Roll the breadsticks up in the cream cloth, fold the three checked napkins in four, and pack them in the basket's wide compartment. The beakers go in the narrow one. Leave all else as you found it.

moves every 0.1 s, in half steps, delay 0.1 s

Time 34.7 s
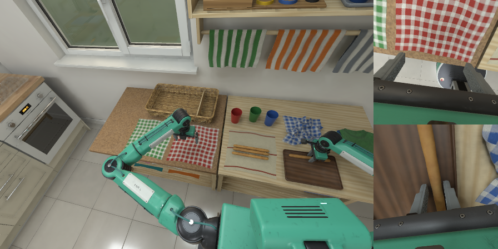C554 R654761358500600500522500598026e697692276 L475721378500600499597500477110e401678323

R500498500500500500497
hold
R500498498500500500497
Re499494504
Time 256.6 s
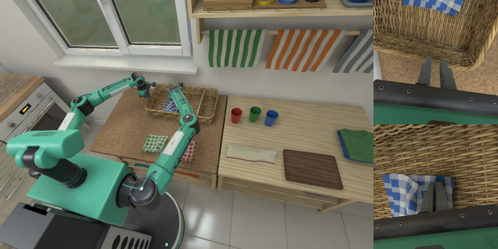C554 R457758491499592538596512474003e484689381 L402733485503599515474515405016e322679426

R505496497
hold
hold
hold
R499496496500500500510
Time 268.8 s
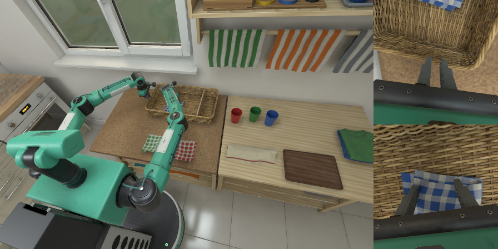C554 R448758497509593535597501474064e467688388 L402733485503599515474515405016e322679426

R501438484500498500496
R499430478497488497500
R500434469491476494495e520462496
R498436464488470492500e519458494
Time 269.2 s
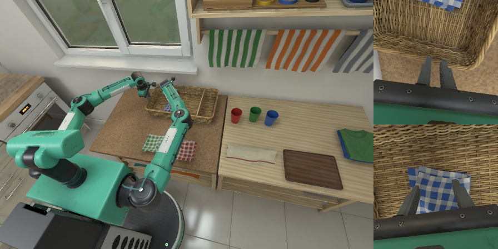C554 R448744492508594533599498483055e474679386 L402733485503599515474515405016e322680426

R498438462488468492496
R500438461487470495500
R500444463487472495500
R500454473491478494500
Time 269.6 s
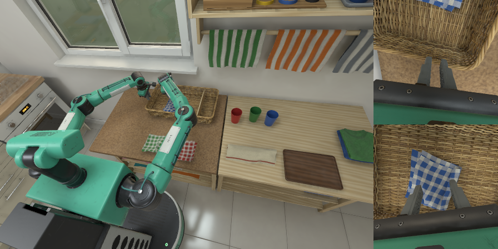C554 R448731484506596526599492507051e480671384 L402733485503599515474515405016e322679426

R498470482493484495500
R498484490
R499494496500498500497
hold
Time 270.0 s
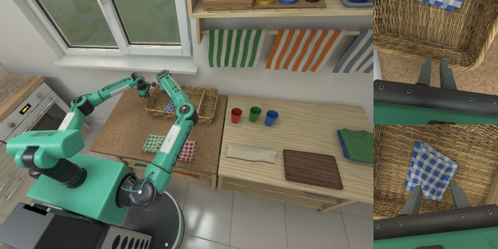C554 R448727482506597524598490515051e481669383 L402733485503599515474515405016e322679426

hold
hold
hold
R496498472497488497500 L494494473500500500504
R490500445495476495500 L491492447500500500510
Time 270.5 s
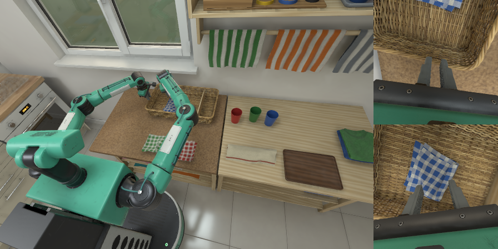C554 R447728480506597523598490518048e483669382 L402733483503599515474515405020e320679426

R486498427495470495500e544486474 L488488427
R485498419493468495500 L486488417500500500504
R486498425492470493500 L486490423
R487500439495474495500 L489494439
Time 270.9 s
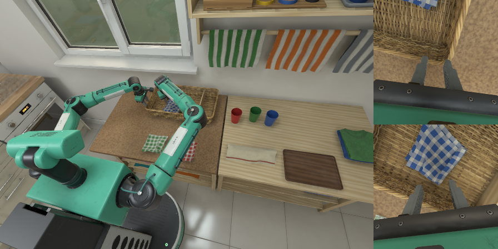C554 R444728464505598521590487541048e493666376 L399731467504599516474516405030e310679426

R493500467495484497500 L495496466
R497498488 L497498488
hold
hold
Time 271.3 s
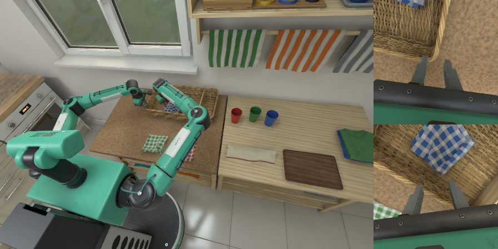C554 R444728460505598519587486547048e495666374 L398730463503599515474515405030e308679425

R498496490500496500500 L498498492
R496496482500490498500 L496496482
R491496469498482498500 L492496471498502500500
R486498456495476497500 L489496459498502500504
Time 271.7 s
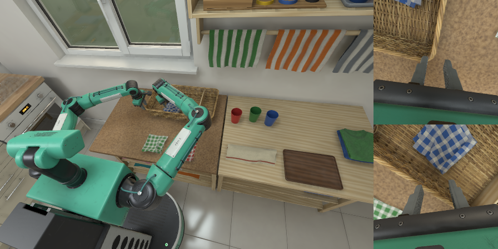C554 R443727456504598518583486554048e497665373 L398730459503599514474515405030e306680425

R483498440495476497500e517492486 L486498446
R481498428495476497500e522490481 L484498434498500500500
R479500421495476497500e524494478 L484500428
R478502419495476497500 L484502426498500500504
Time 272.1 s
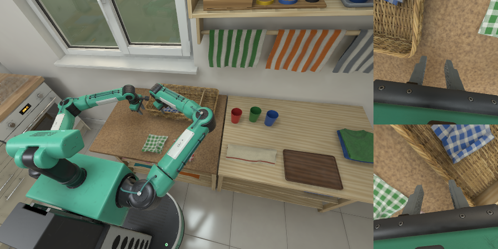C554 R439728442504599516571486569048e503663368 L394730446503599514474514405034e301680424

R478504419495476497500 L486504423e485504497
R478508417495474497500 L488506423498502500500e485500497
R480510418495474497500 L490510424e494504499
R480514418495476497500 L492512424498500500504
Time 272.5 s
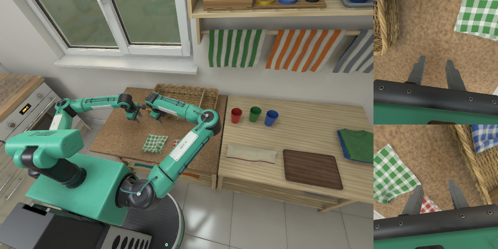C554 R434729424504599514556486582048e508663363 L392732429504599513473514405038e297680424

R482516418495476497500e514506487 L494514426496500501500
R481514420496476499500e516498486 L497514427
R481522420494476499500 L496522425
R483528422493476497500 L499526427498502500505
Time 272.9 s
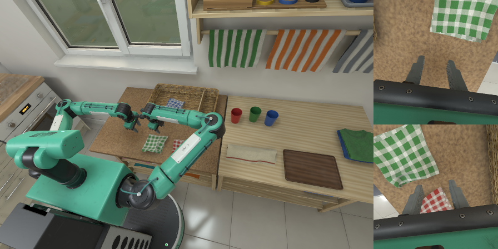C554 R430734406503599511539488591048e511664360 L391736413503599512473512405042e298683424

R484530424496480499500 L501528430
R482534426498486500503 L504532432
R483538430e498516502 L505536436498500500500
R485542438 L506540443498500500503
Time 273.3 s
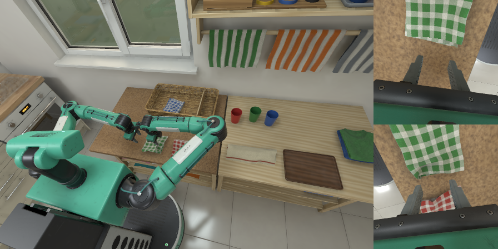C554 R427742390502599510529490595051e513668359 L392743398503599511472511405047e304688424

R486540452 L507536456498502500500
R489534466 L507530466
R491524479 L504522479498500500500
R496516489 L503514487
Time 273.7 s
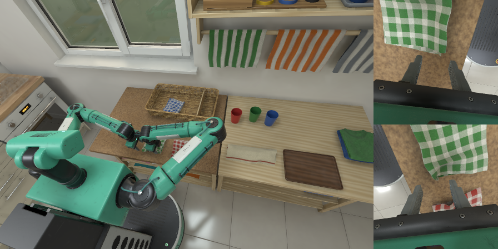C554 R425749382502599510529490595051e512672361 L393750391503599510471510405050e308693424

R497506495
hold
R500498498
hold
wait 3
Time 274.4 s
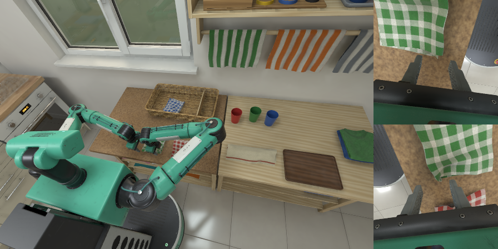C554 R424750381502600510529490595051e512673361 L394751390503600509471510405050e309694424

R498500500 L498500500
hold
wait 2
R498504498500498498500 L502504498
R498510500 L502510498500498500500
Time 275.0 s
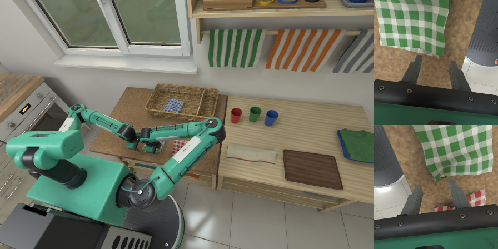C554 R424751382502600510529490595051e511673361 L394752390503600509471510405050e309694424

R499518504498498500500 L503518497
R497524505498496500497 L505524497498496500497
R497528505500494500500 L505528497498494500497
R495528507500494500500 L503528497498494500500
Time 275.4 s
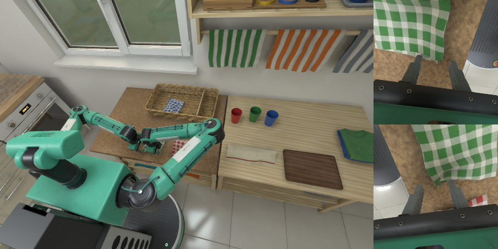C554 R424756383502600509526491596048e510677362 L395757390502600508474509404047e310698424

R497526505498496500500 L503526497
R498526502498496500500 L503526497500496500500
R498520500 L502520498500496498500
R498514498500498500500 L500512498
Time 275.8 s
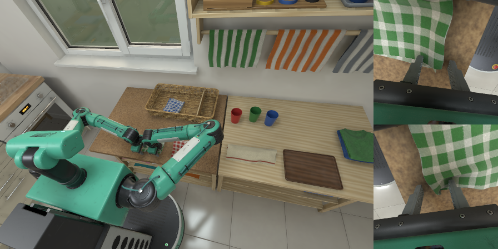C554 R423762384502600507523493597048e509680363 L396763390502600508477508403047e310702423

L500506498
hold
R500500500
hold
R500500500500500500493 L500502498500500500494
R500500502502500500500 L500502502
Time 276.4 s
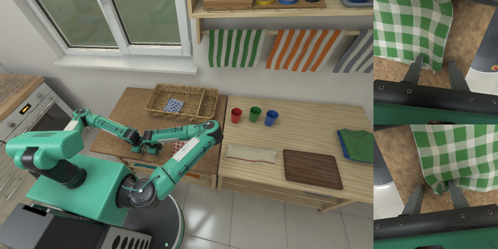C554 R423763384502600507522493597047e509681363 L396763390502600507477508403047e310702423

R501500506504500499495 L501500506502498500494
R502500508 L502500508504498499500
R502500508504500499493 L501500506504500499493
R502500508 L502500508504500499500
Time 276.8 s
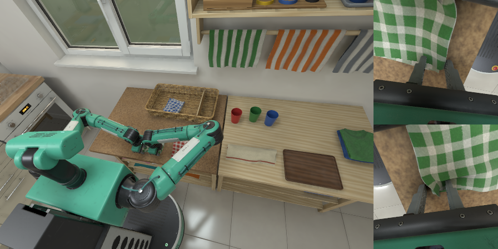C554 R424763385502600508522491597029e509681363 L396763391502600508478509403028e310702423

R502500508504500499494 L502500508505500497493
R502500508506500499500e497494503 L502500508505500497500
R499500506508500498493 L501500506506500499494
R500500508508500498500 L502500508508500498500
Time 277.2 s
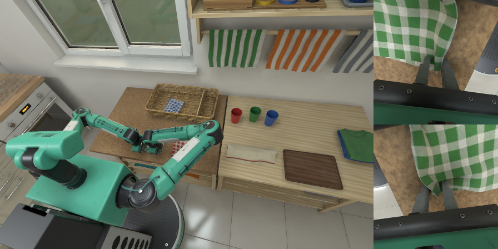C554 R424763387503599512522488597017e509680364 L396763392503599511478512403016e310702423

R501500506508500498493 L501500506508500498494
R501500506510500498500 L501500506510500498500
R501500506511500496496 L501500506512500497495
R501500506513500495500 L500500508516500497500
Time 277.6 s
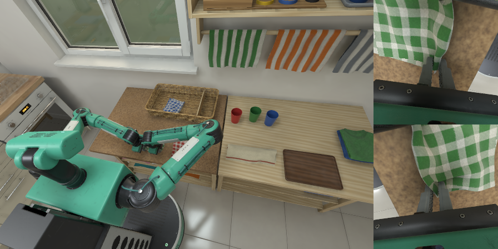C554 R424763388504598518522481596007e509680364 L397763393504598518478518404011e311701423

R501500504516500497500 L500500508516500497500
L499502506510500498500
hold
hold
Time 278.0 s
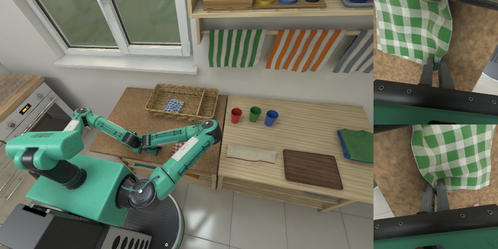C554 R424763389506596526522473594006e508681364 L397763394506597525479526406011e312701423

R500502502500500498497
hold
hold
R500500500
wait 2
L499498496486500503511
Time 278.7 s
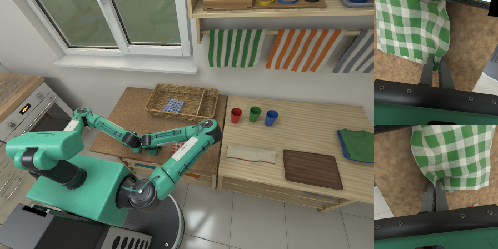C554 R424763389507596526521473594003e508681365 L397763394506597525479526406011e312701423

L497494488473500506500e486494501
L496490489478500505500
R500500500502500500500 L499486496492500502511
L500482500496500501500
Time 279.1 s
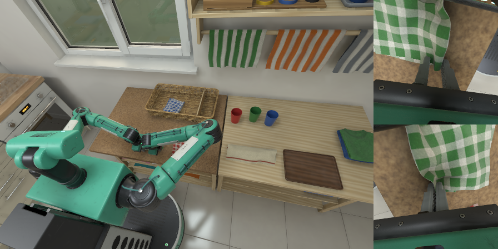C554 R424763389507596526521473594003e508681365 L396762393503599511478512403032e310699423

L503478503496500501513
L504484509496500501500
L507492513496500501512
L507504515494500501500
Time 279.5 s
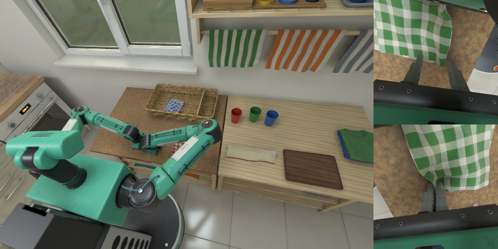C554 R424763389507596526521473594003e508681365 L397758395502600508478509403056e310698424

L507514513
L504520507496500501500
L501520504494500501500
L500516500
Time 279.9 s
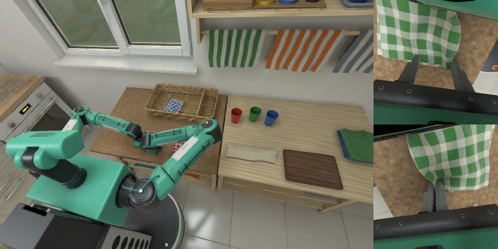C554 R424763389507596526521473594003e508681365 L399762397501600504478504403058e310700423

L500510500
L500504498500500500500
L500504498
hold
hold
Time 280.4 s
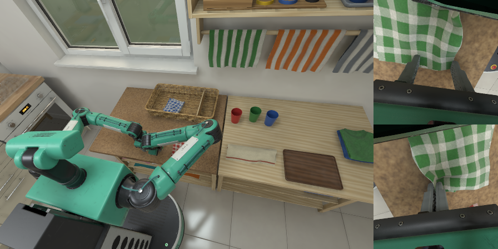C554 R424763389507596526521473594003e508681365 L399763397500600503478503402058e310701423

L500500498490500502500
L500498498482500504506
L499498496486500503500
L497500495496500501509
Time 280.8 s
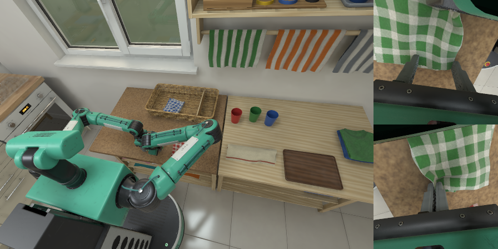C554 R424763389507596526521473594003e508681365 L399763397498600494478494403064e310701423

L496504491504500499500
L498506490508500498500
L498504490510500498500
L497504495509500496495
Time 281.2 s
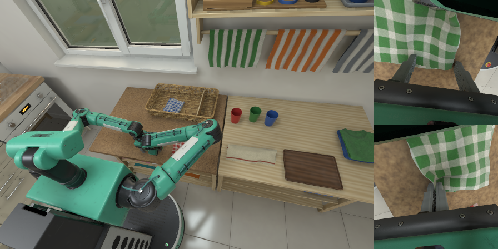C554 R424763389507596526521473594003e508681365 L398763396500600500478500402071e310701423

L498504498505500497500
L500502502502500500494
L501502504
L501502504500500500493
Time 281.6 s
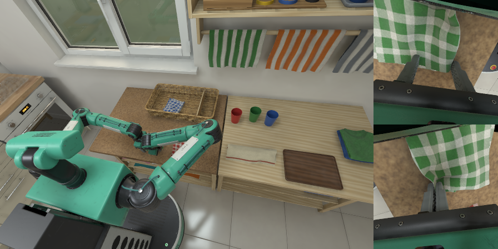C554 R424763389507596526521473594003e508681365 L398764396501600503478503403060e310701423

L501502506
L499502506500500500493
L500502508
L501502506500500500495
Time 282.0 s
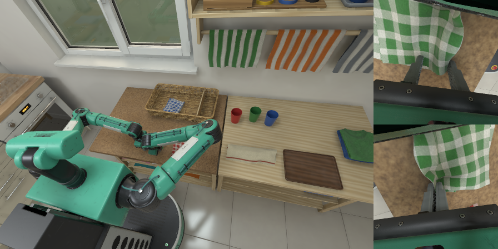C554 R424763389507596526521473594003e508681365 L399764398501600503478503403046e310701423

L501502506502500500500
L501502506502500500494
L501502506
L501502504
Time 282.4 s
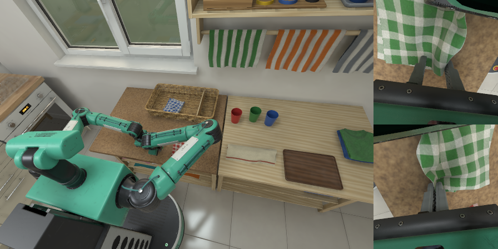C554 R424763389507596526521473594003e508681365 L399764399501600504478504403035e310701423

L499502504
hold
hold
L500502500
L500502500502500500494
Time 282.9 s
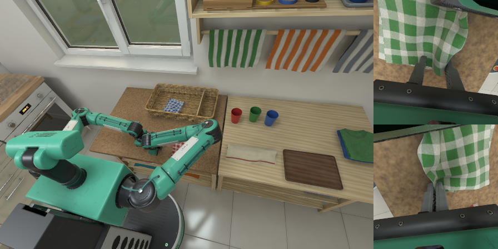C554 R424763389507596526521473594003e508681365 L399764400501600504478504403035e310701423

L500502502
L501502504502500500494
L499502506
L499502506502500500494
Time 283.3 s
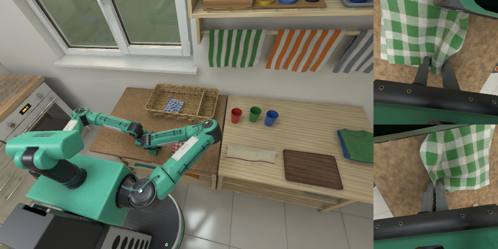C554 R424763389507596526521473594003e508681365 L399764401502600506478506403023e310701423

L502502508
L501502506504500499494
L500502508506500499500
L500502508506500499495
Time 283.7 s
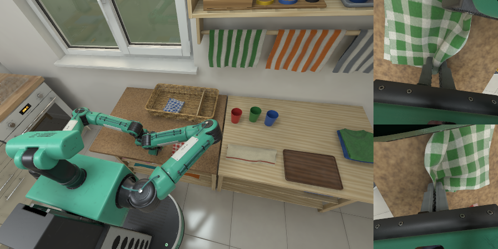C554 R424763389507596526521473594003e508681365 L400763402502600508477508403013e310700423

L500502508508498498500
L500502508508498498500e502492502
hold
L499502504502500500496
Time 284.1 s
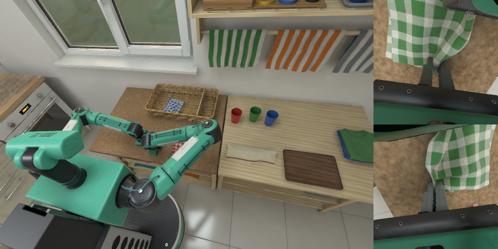C554 R424763389507596526521473594003e508681365 L400763403503599512478512403011e310699423

L498502502502500500504
L498502502502500500504
hold
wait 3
R500494500 L498498500
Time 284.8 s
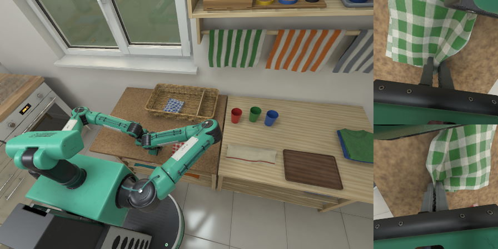C554 R424763389507596526521473594003e508681365 L400763403504599512478512403010e310699423

R498486500498500500500 L498494500502500502500
R498474498 L498486498504500501500
R496460499498500500500 L497476495506500499500
R497448503496500501500 L499468494505500497500
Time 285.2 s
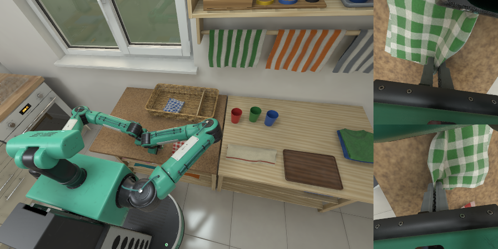C554 R424757389506597525521474594003e508677364 L400761403503599515478515404009e310697424

R499444506496500501500 L498462498504500499500
R501440514496500501500e503456493 L498458502504500499500
R502440520 L499458504506500499500
R505442523498500500500 L499456506
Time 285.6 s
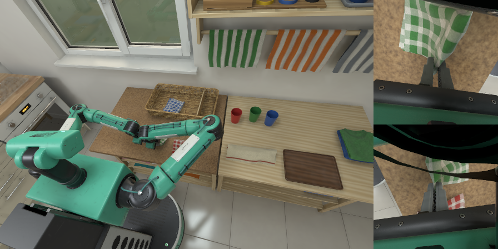C554 R425745393506597522521477595003e509668363 L400752404505598518478519404009e310692425

R505444525496500501500 L500456508
R506446529 L501454514
R506448529 L502452520
R507448531498500500500 L503452524
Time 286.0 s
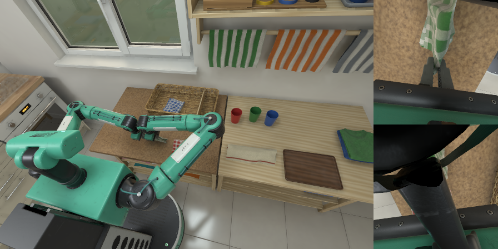C554 R426733399505598520521479595003e510662361 L400742407505598519478519404009e310687425

R507450533 L506452527502500500500
R506456529 L506458527
R505466523e496482499 L505464523
R502476518 L501474516
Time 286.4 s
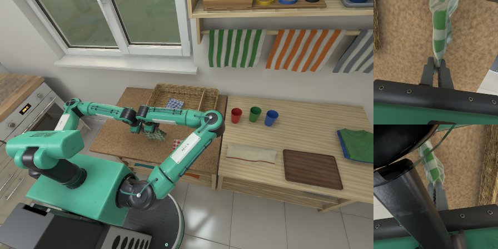C554 R428723406505598519521480596003e510657360 L401733413505598519478520404009e309682425

R501486512 L500482510
L501492504
hold
R500498498
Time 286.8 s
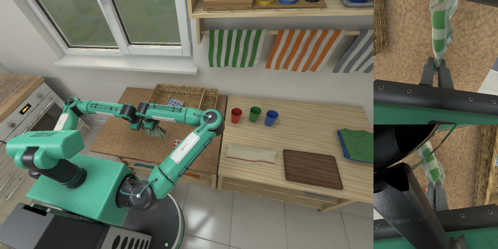C554 R428722407505598520521480596003e509657360 L402731415505598519478520404009e309681426

hold
hold
hold
hold
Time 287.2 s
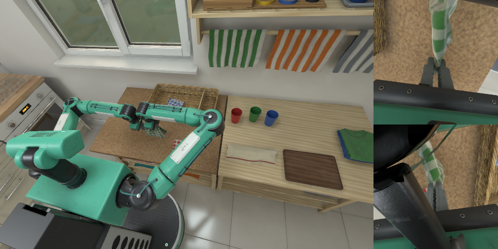C554 R428722407505598520521480596003e509657360 L402731415505598519478520404009e309681426

hold
hold
R498494500 L498494502
R499488504 L499488506
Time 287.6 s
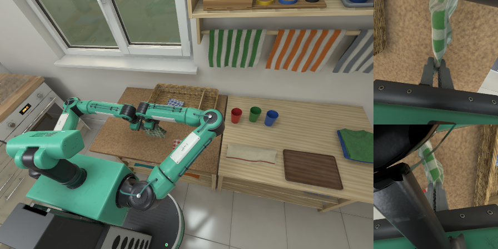C554 R428721408505598520521480596003e509656360 L402730415505598519478520404009e309680426

R503478512 L501478512e498484502
R504468520e498494500 L504470518e500478500
R506460527502500500500e492484502 L506460527502500500500
R506454536 L506454538
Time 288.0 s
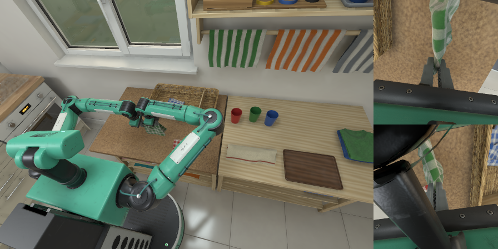C554 R429715412505598520522479595003e509654360 L403724420505598520478520405009e309676426

R508450547502500500500 L508450547502500500500
R511448559504500499500 L510450557504500499500
R513450569 L513452569
R512452575504500499500e474486520 L514452575504500499500
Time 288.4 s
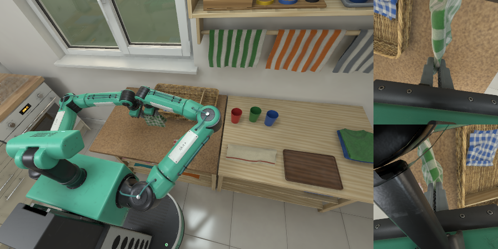C554 R431704425505598521521478595003e505650362 L405714433505598521478522405009e311671425

R515460581e470488523 L513460581504500499500
R516468585506500499500e471496525 L514468585506500499500
R516482585e467504529 L516482586
R518494586506500499500e466510532 L518494586506500499500
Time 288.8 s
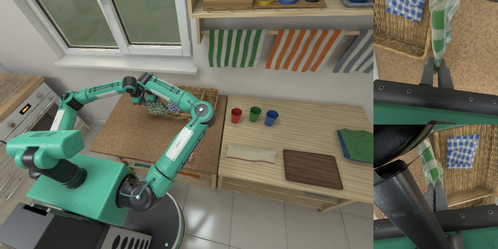C554 R435698444505597523521476595003e499649367 L409707452505597523478524405009e315668425

R519500588505500497500e462516535 L518500586506500499500
R519500588505500497500e457516538 L519502588505500497500
R519502588506500499500e455516536 L517502588505500497500
R519504588508500498500e451518537 L519504588508500498500
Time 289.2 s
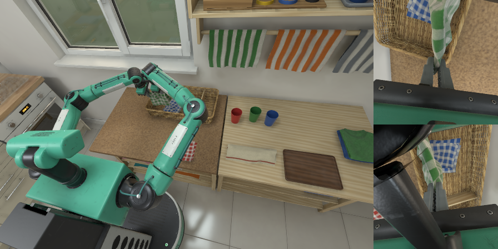C554 R439698464506596526521473594003e490651374 L413707472507596526479527406009e323668425

R520510586510500498500e449520538 L521508588510500498500
R522516585512500497500 L522516585512500497504
R522526585514500497500 L522528585514500497500
R522538583515502495500 L522536583516500497500
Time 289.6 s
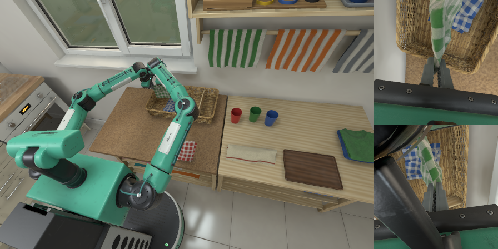C554 R444702484508594533520466592003e480656381 L418711491508594532479534408009e334670424

R519544572513502495500 L519544572514500497500
R515548558512500497500 L515548558512500497500
R511550543510500498500 L511550543510500498500
R508548529508500498500 L508550529508500498500
